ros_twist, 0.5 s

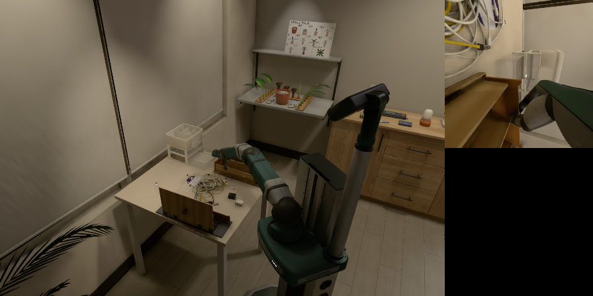R 41 -843 81, -51 -55 -66, 68 -73 7, 0, tips 16 40 124, 16 53 126, 6 45 63. Base. Camera 602 769 1151, -29 -81 -51, -94 33 0

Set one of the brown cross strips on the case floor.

twist: {linear: {x: -0.002, y: -0.002, z: -0.028}, angular: {x: 0.00, y: 0.00, z: 0.00}}
gripper: {position: 0.000}
thumb: {thumb_x: 0.000, thumb_y: 0.000, thumb_z: 0.000}
index: {index_x: 0.000, index_y: 0.000, index_z: 0.000}
middle: {middle_x: 0.000, middle_y: 0.000, middle_z: 0.000}
cmd_vel: {linear: {x: 0.000, y: 0.000}, angular: {z: 0.000}}
